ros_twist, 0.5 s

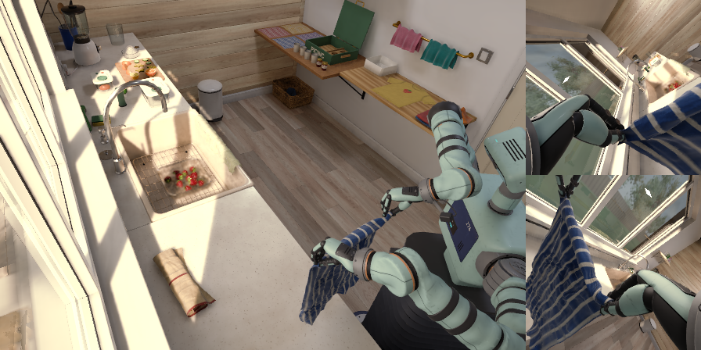R 370 110 1357, 16 -5 -99, 95 -27 17, 0, tips 14 32 106, 18 44 106, 3 40 106. L 566 313 1388, 37 -20 -91, -80 44 -42, 0, tips 11 -31 105, 18 -40 105, 4 -40 106. Base. Camera 683 792 2063, 4 -74 -67, -99 -11 6

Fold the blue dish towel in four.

right_twist: {linear: {x: -0.026, y: 0.087, z: -0.006}, angular: {x: 0.01, y: 0.06, z: -0.07}}
right_gripper: {position: 0.000}
right_thumb: {thumb_x: 0.000, thumb_y: 0.000, thumb_z: 0.000}
right_index: {index_x: 0.000, index_y: 0.000, index_z: 0.000}
right_middle: {middle_x: 0.000, middle_y: 0.000, middle_z: 0.000}
left_twist: {linear: {x: 0.025, y: 0.032, z: -0.003}, angular: {x: -0.01, y: -0.01, z: -0.15}}
left_gripper: {position: 0.000}
left_thumb: {thumb_x: 0.000, thumb_y: 0.000, thumb_z: 0.000}
left_index: {index_x: 0.000, index_y: 0.000, index_z: 0.000}
left_middle: {middle_x: 0.000, middle_y: 0.000, middle_z: 0.000}
cmd_vel: {linear: {x: 0.000, y: 0.000}, angular: {z: 0.000}}
